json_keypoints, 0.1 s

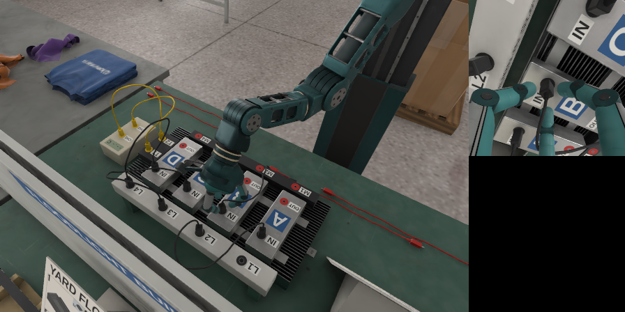R 585 -148 147, 0 -1 -100, -100 2 0, 32, tips 0 -24 152, 21 12 152, -21 12 152. Base. Camera 911 99 769, -56 -37 -74, -57 82 3
{"arm": {"points": [585.1, -147.1, 266.5, 611.2, -148.2, 146.6, 559.4, -147.3, 146.5], "thumb": [0.0, -24.2, 152.5], "index": [20.7, 11.9, 152.2], "middle": [-21.2, 12.3, 152.1]}, "base": [0.0, 0.0, 0.000]}

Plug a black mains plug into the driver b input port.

{"arm": {"points": [585.3, -146.9, 265.7, 611.7, -147.9, 145.6, 558.6, -146.9, 145.7], "thumb": [0.0, -23.2, 152.8], "index": [20.5, 11.8, 152.0], "middle": [-23.7, 13.4, 152.4]}}
